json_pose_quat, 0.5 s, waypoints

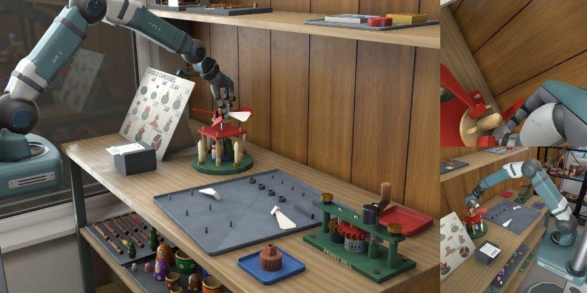R 726 49 200, 9 -19 -98, 95 32 2, 1, tips 15 36 124, 16 57 125, 7 45 63. Base. Camera -173 -1428 637, 48 82 -31, 86 -51 -3
{"arm": {"position": [0.726, 0.049, 0.200], "rotation": [0.090, 0.581, 0.807, -0.050], "gripper": 0.001, "thumb": [0.015, 0.036, 0.124], "index": [0.016, 0.057, 0.125], "middle": [0.007, 0.045, 0.063]}, "base": [0.000, 0.000, 0.000]}

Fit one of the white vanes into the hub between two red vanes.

{"arm": {"position": [0.726, 0.049, 0.188], "rotation": [0.091, 0.581, 0.807, -0.051], "gripper": 0.000, "thumb": [0.016, 0.047, 0.120], "index": [0.018, 0.046, 0.121], "middle": [0.007, 0.045, 0.062]}}
